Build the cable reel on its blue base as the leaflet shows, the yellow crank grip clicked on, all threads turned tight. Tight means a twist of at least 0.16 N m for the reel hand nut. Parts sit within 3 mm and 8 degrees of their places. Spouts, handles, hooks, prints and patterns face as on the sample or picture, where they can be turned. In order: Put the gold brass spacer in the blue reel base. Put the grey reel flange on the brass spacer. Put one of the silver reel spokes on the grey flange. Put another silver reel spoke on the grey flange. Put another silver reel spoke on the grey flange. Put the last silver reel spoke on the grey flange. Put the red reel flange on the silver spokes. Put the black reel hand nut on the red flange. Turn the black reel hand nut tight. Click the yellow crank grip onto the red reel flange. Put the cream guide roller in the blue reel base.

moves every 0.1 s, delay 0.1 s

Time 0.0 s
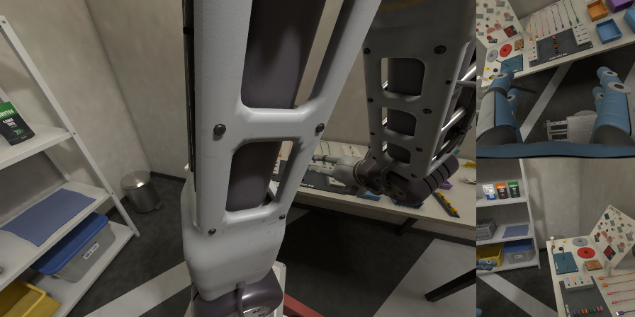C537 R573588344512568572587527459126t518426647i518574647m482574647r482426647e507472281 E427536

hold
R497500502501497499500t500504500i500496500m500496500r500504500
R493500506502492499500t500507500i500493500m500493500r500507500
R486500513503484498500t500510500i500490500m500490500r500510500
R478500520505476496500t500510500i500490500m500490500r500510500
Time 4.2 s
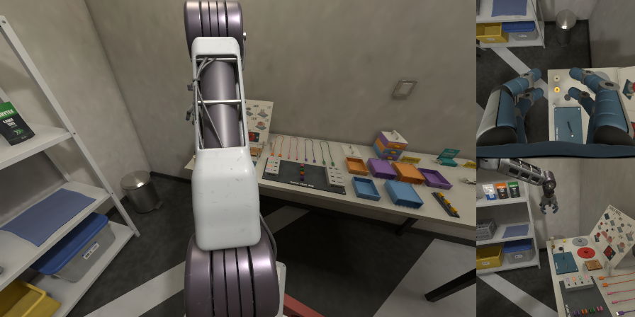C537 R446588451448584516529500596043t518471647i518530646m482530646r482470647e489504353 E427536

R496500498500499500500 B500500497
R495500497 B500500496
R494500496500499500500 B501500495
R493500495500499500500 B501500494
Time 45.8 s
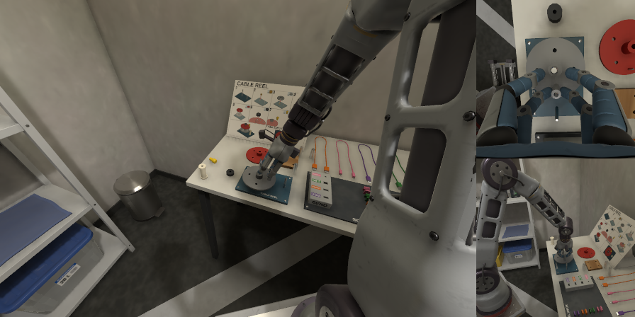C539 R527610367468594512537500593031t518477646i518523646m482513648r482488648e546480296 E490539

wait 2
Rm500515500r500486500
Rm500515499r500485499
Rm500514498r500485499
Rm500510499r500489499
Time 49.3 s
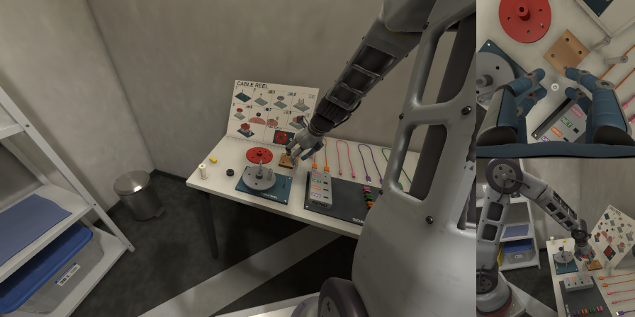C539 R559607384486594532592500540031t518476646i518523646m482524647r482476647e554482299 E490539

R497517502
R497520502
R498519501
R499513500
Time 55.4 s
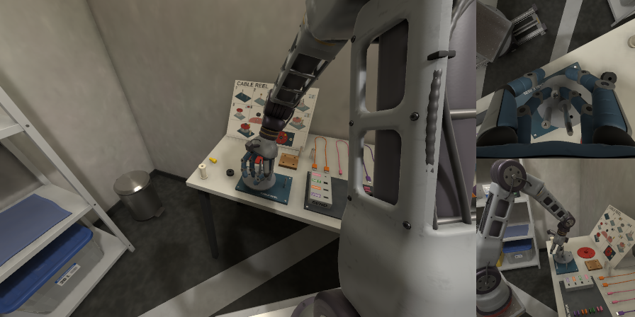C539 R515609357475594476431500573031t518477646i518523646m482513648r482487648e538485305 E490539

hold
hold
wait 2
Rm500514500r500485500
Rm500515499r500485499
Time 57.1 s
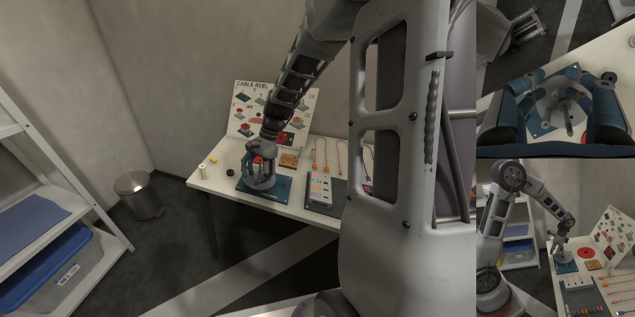C539 R515610357475594476431500573031t518476646i518523646m482525646r482475647e538485305 E490539

R500486501500505500500
R501474502501511500500r500501500
R502466504500517500500
R504461505500520500500
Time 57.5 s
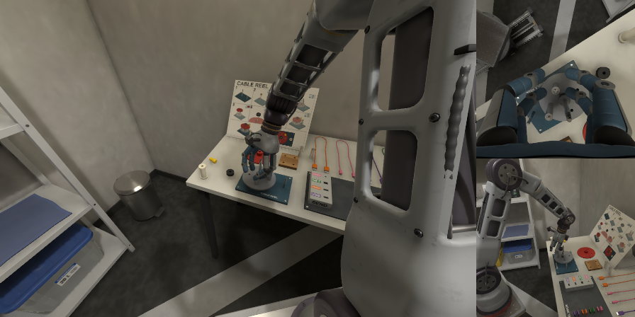C539 R515602358473594480440500580031t518476646i518523646m482524646r482476647e539482301 E490539

R506463509500521500500
R510465511500521500500
R514469515500520500500
R518474518500520500500
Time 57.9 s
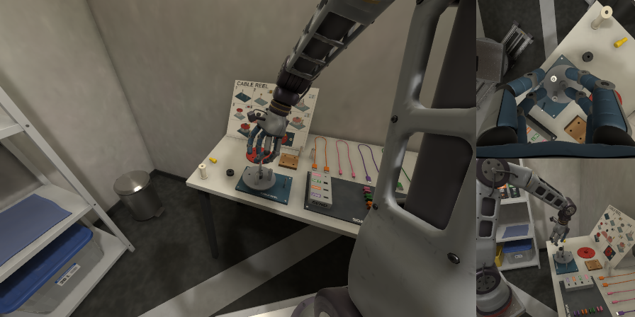C539 R518587362468594489466500594031t518476646i518523646m482524646r482476647e542478290 E490539

R521480522500520500500
R524487525500520500500
R526493526500521500500
R529499528500521500500
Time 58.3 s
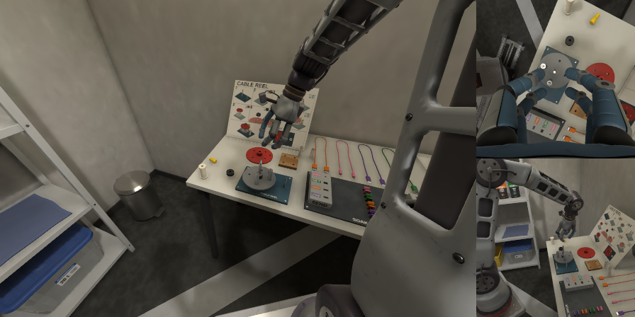C539 R527580372466594498495500600031t518476646i518523646m482524646r482476647e545477289 E490539

R530503529500522500500
R533509533500525500500
R536512534500527500500
R538517536500529500500
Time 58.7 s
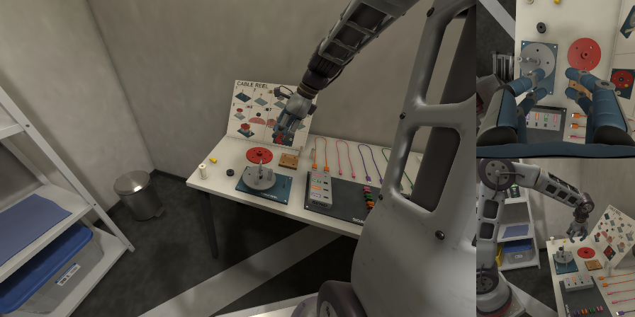C539 R540581385467594509529501596031t518476646i518523646m482524646r482476647e549479294 E490539

R538519536501529499500
R538522536501529499500
R537523535501529499500
R537526534500530500500
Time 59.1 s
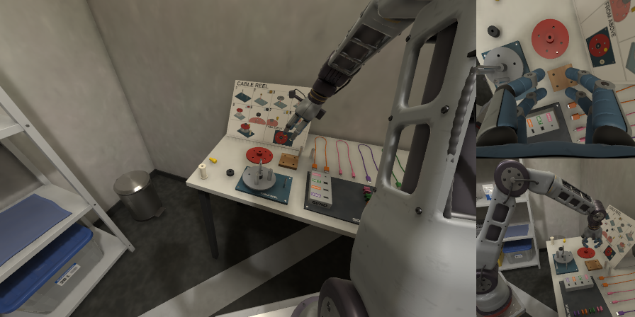C539 R557590400474594522565500576031t518476646i518523646m482524646r482476647e555485304 E490539

R535527532500529500500
R531529527501527499500
R523529521501523499500
R514524512501517500500
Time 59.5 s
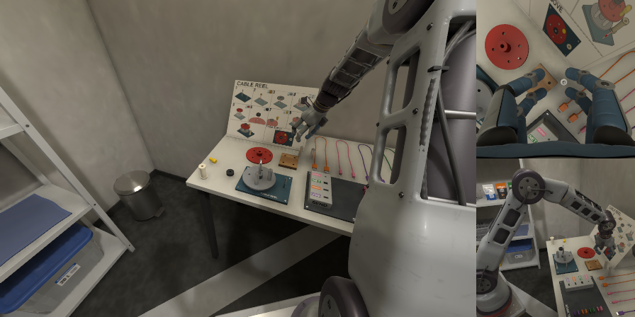C539 R571601412485594530590500544031t518476646i518523646m482524646r482476647e560492315 E490539

R507517506500511500500
R502508501500506499500
hold
hold
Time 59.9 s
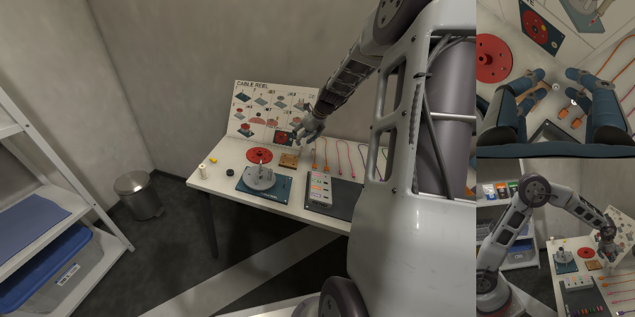C539 R574607415489594532595500531031t518476646i518523646m482524646r482476647e561496319 E490539

hold
hold
R499504501
R499509502
R499517502
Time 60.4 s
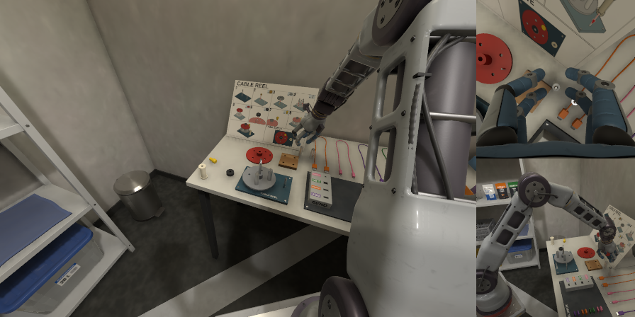C539 R573608415490594532595500531031t518476646i518523646m482524646r482476647e561496319 E490539

R500521502
R500519501
R500512500
R500506500
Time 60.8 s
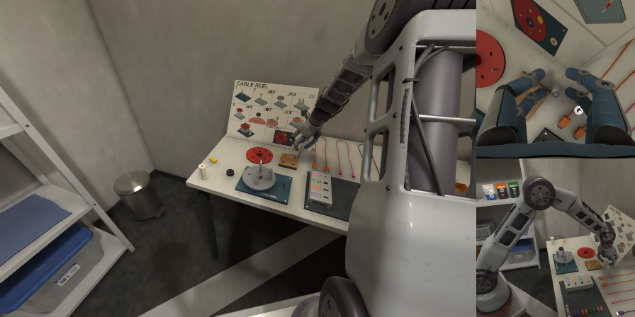C539 R573615416489594532595500531031t518476646i518523646m482524646r482476647e562499323 E490539

hold
R500500500
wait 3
Rm500486500r500514500
hold
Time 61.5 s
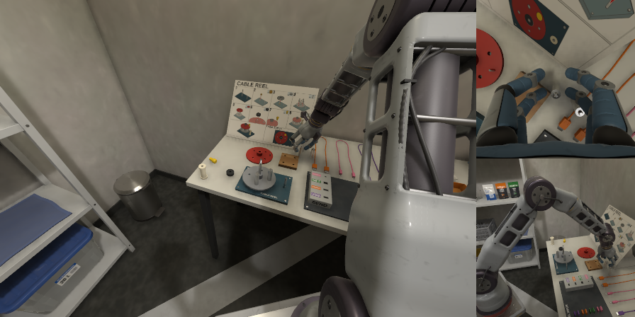C539 R573617416489594532595500531031t518476646i518523646m482524646r482477647e562499323 E490539

hold
Rm500493499r500506499
Rm500490498r500510498
Rm500486497r500514496
Rm500482495r500517494
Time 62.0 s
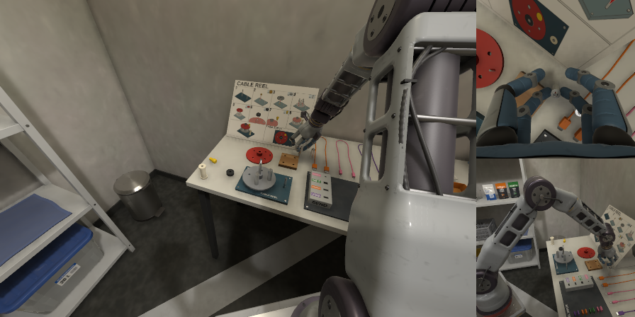C539 R573616416489594532595500531031t518476646i518523646m482514648r482486648e562499323 E490539

Rm500479493r500520492
Rm500477489r500523489
Rm500476488r500525487
hold
hold
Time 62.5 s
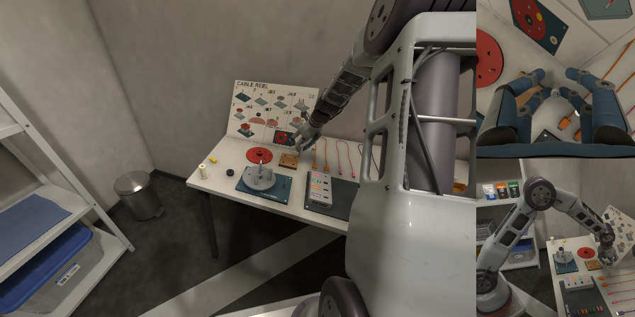C539 R573616416490594532595500531031t518477646i518523646m482513648r482487648e562499323 E490539

R500495500
R499489500500499500500
R495482497500498500500
R489480493500497500500
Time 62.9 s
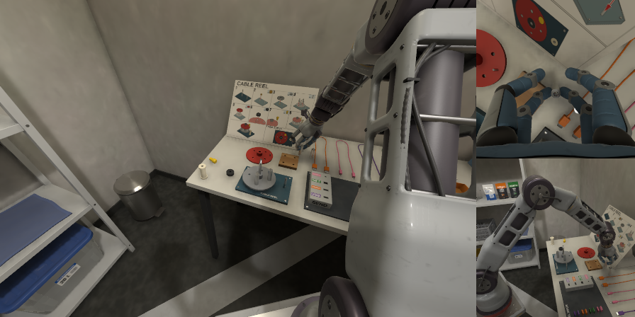C539 R573614416489594532595500532031t518477646i518523646m482513648r482487648e562498322 E490539

R479480486500495500500
R469482480500494500500
R461483475500493500500
R458484472500492501500
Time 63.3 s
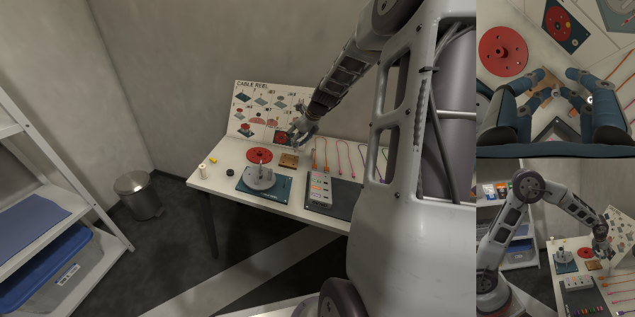C539 R563606409487594532592500539031t518477646i518523646m482513648r482487648e557492316 E490539

R457485471500492501500
R457484471500492500500
R456484472499492500500
R457485471499492500500
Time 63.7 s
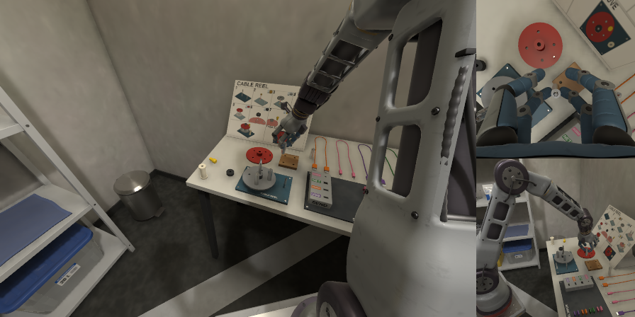C539 R545599397484594530587499549031t518477646i518523646m482513648r482487648e550484304 E490539

R457487471499492501500
R457487471500492501500
R458492473500493500500
R461497474500493500500
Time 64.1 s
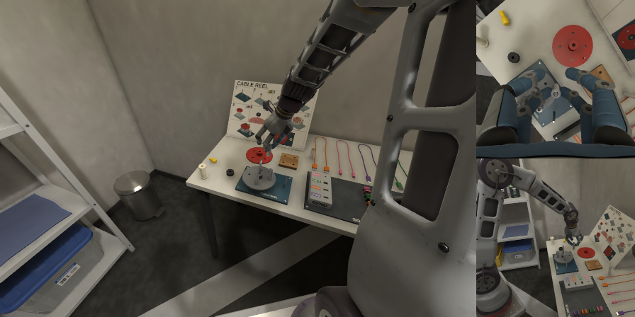C539 R527594385480594528581500558031t518477646i518523646m482513648r482487648e543479293 E490539

R467505478499494500500
R473511482499495501500
R480520487500495501500
R486525491500495500500
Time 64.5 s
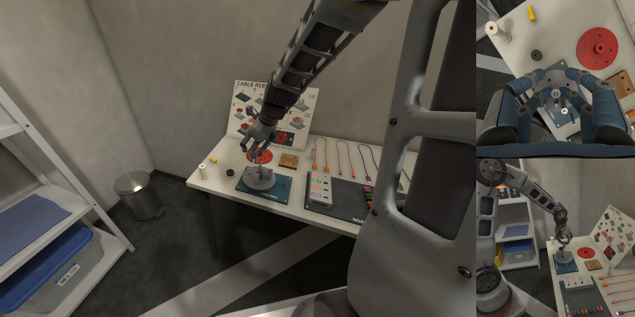C539 R514596376478594526576500565031t518477646i518523646m482513648r482487648e539477288 E490539

R493522495500496500500
R497516497
R500508500500499500500
R500503500
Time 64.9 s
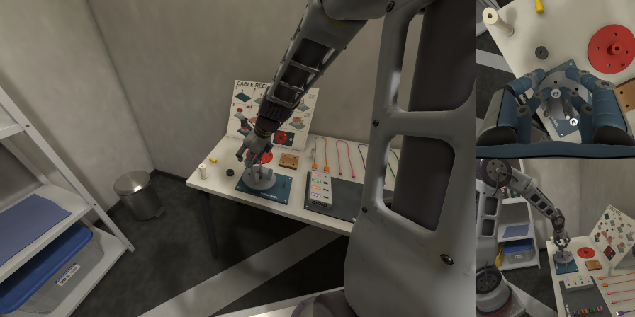C539 R511605374477594525573500568031t518477646i518523646m482513648r482487648e537479292 E490539

hold
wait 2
R499502501501500500500
R498506502
R497508502501500500500
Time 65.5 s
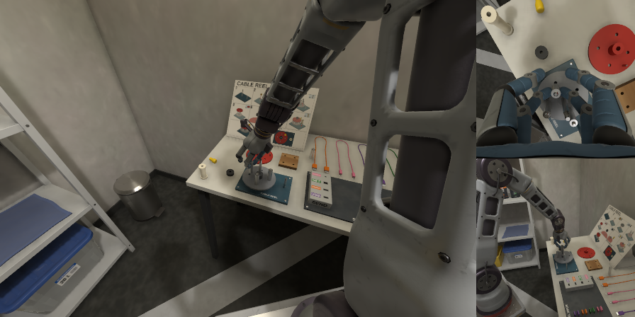C539 R511605374477594525573499569031t518477646i518523646m482513648r482487648e537479293 E490539

R498508502501500500500
R499507501
R500506500
R500504500
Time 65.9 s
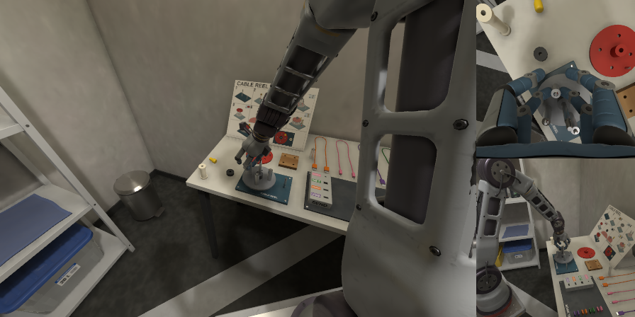C539 R510608375477594526573499569031t518477646i518523646m482513648r482487648e536480296 E490539

R500503500
hold
hold
hold
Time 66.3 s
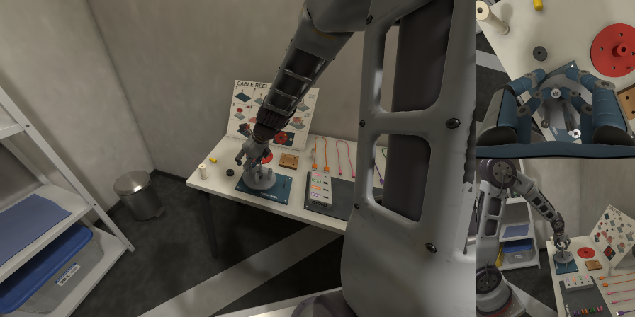C539 R510610375477594526573499569031t518477646i518523646m482513648r482487648e536481297 E490539

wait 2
Rm500515500r500485500
Rm500515499r500485499
Rm500515499r500485499
Rm500510499r500490499
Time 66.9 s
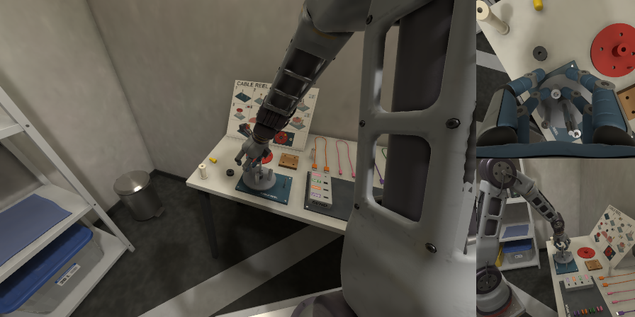C539 R510610375477594526573499569031t518477646i518523646m482520648r482480647e536481297 E490539

Rm500501500r500499500
Rm500498500r500503500
Rm500496500
hold
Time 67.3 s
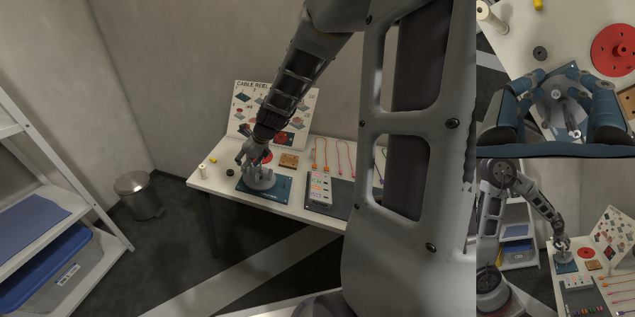C539 R510610375477594526573499569031t518476646i518523646m482527647r482473647e536481297 E490539

hold
R500494500500501500500i500499500m500497499r500502500
R501487500500502500500i500501500m500499499
R504477502500505500500r500501500
